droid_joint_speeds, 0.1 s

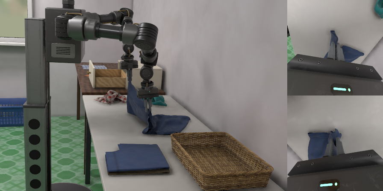R joints 90 20 -121 103 -58 -12 75, 496 -166 156, 10 1 -99, -99 -10 -10, 9. L joints 103 36 -124 129 -63 -14 96, 422 262 235, 10 1 -99, 98 14 11, 3. Torso joints 851. Base. Camera 246 -1867 666, 12 96 -24, 99 -11 6

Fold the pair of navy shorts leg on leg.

[-0.11, 0.04, -0.02, 0.02, 0.04, 0.00, -0.03, 0.95, -0.26, -0.05, -0.08, 0.16, 0.03, -0.37, 0.17, 0.97, 0.000, 0.000, 0.000, 0.00]
